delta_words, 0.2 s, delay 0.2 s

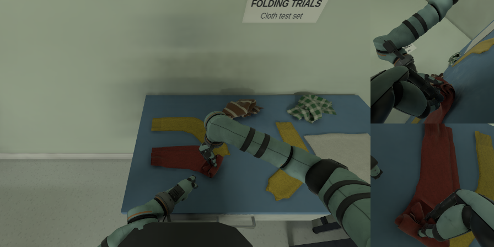R 101 594 287, 39 83 -40, -58 56 60, 1, tips 14 25 106, 18 39 104, 3 39 106. L 31 582 197, 44 79 43, -57 61 -55, 0, tips 9 -37 102, 19 -40 105, 2 -42 106. Base. Head 0 48. Camera 1444, 0 78 63, 100 0 0

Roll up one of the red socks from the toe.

R left 10 down 2 away 10 tipnear 8 tipright 8 close 1t506547473i496475483m502486491 L right 0 open 1t499500500i499501499m500502499 B500500500
